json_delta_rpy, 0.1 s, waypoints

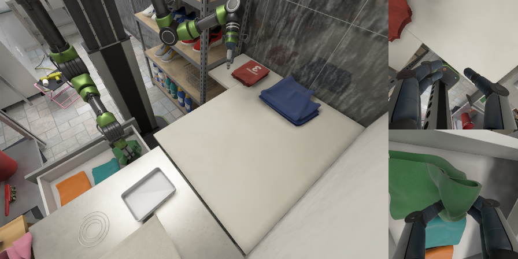R 419 -223 832, 26 5 -97, 95 18 26, 11, tips 0 -14 143, 12 14 146, -12 14 146. L 459 424 1135, 14 -7 -99, 63 -77 15, 40, tips 0 29 145, 12 -28 147, -12 -28 146. Base. Camera 1004 -197 1710, -47 33 -82, 60 80 -2

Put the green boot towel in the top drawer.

{"right": {"position": {"x": 12.9, "y": 2.4, "z": -9.0}, "rotation": {"roll": 0.5, "pitch": -2.6, "yaw": 0.1}, "grip": 0.00, "thumb": {"thumb_x": 0.0, "thumb_y": 18.5, "thumb_z": -8.8}, "index": {"index_x": 0.0, "index_y": -15.8, "index_z": -6.9}, "middle": {"middle_x": 0.0, "middle_y": -18.3, "middle_z": -7.9}}, "left": {"position": {"x": 0.4, "y": 0.7, "z": -0.5}, "grip": 0.31, "thumb": {"thumb_x": 0.0, "thumb_y": 0.8, "thumb_z": -0.1}, "index": {"index_x": 0.0, "index_y": -1.4, "index_z": -0.1}, "middle": {"middle_x": 0.0, "middle_y": 0.2, "middle_z": 0.0}}, "base": {"forward": 0.2, "left": 0.1, "turn_left": 0.0}}
